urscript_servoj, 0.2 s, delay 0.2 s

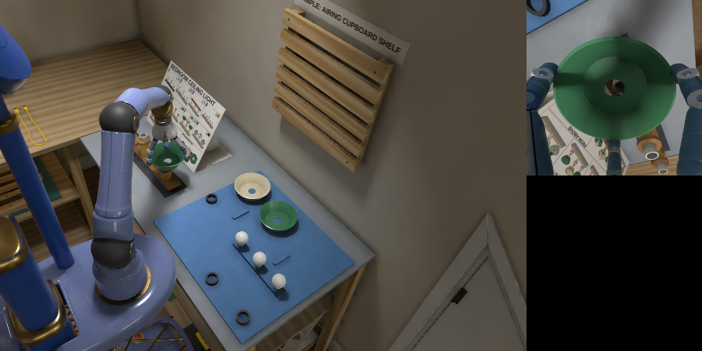R joints -52 29 -5 90 2 62 -83, 389 367 160, 0 -1 -100, -63 77 -1, 134, tips 0 -77 147, 65 38 147, -63 37 148. Torso joints 515. Base. Camera -57 -716 1200, 46 54 -70, 81 -58 8
servoj([-0.9006, 0.5003, -0.0793, 1.5679, 0.0342, 1.0830, -1.4414])
rq_move(14)
set_thumb([0.000, -0.077, 0.147])
set_index([0.065, 0.038, 0.147])
set_middle([-0.063, 0.037, 0.148])
set_torso([0.515])
set_base([0.000, 0.000, 0.0000])

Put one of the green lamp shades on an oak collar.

servoj([-0.9176, 0.5407, -0.0644, 1.5661, 0.0375, 1.0376, -1.4170])
rq_move(41)
set_thumb([-0.001, -0.065, 0.150])
set_index([0.049, 0.027, 0.151])
set_middle([-0.049, 0.030, 0.151])
set_base([0.000, 0.000, 0.0001])
